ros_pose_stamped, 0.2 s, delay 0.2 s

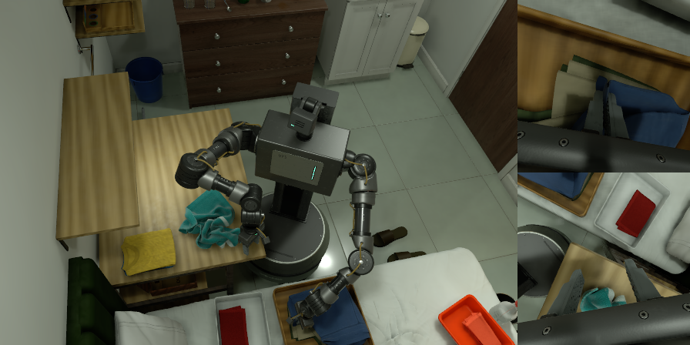R 468 -85 886, 15 9 -98, 93 -35 12, 58. L 587 191 514, 7 -10 -99, -85 -53 0, 5. Base. Camera 1146 70 2429, -55 -12 -82, -29 96 5
right_pose: {position: {x: 0.4681, y: -0.0851, z: 0.8863}, orientation: {x: 0.815, y: 0.572, z: 0.088, w: 0.009}}
right_gripper: {position: 0.0579}
left_pose: {position: {x: 0.5874, y: 0.1911, z: 0.5144}, orientation: {x: 0.872, y: -0.485, z: 0.054, w: 0.029}}
left_gripper: {position: 0.0048}
base: {forward: 0.0000, left: 0.0000, turn_left: 0.000}

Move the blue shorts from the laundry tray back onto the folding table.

right_pose: {position: {x: 0.4678, y: -0.0850, z: 0.8866}, orientation: {x: 0.815, y: 0.572, z: 0.088, w: 0.009}}
left_pose: {position: {x: 0.5756, y: 0.1985, z: 0.5669}, orientation: {x: 0.867, y: -0.494, z: 0.057, w: 0.031}}
left_gripper: {position: 0.0067}
